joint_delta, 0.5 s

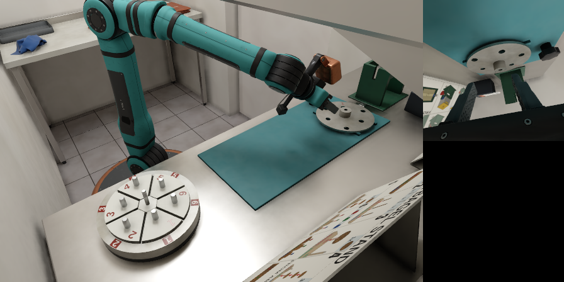R joints -26 -3 111 51 50 -78, 594 405 110, 17 74 -65, -98 22 0, 58. Camera 982 -316 583, -64 46 -61, 63 77 -7

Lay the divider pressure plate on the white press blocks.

R453551455514506478500
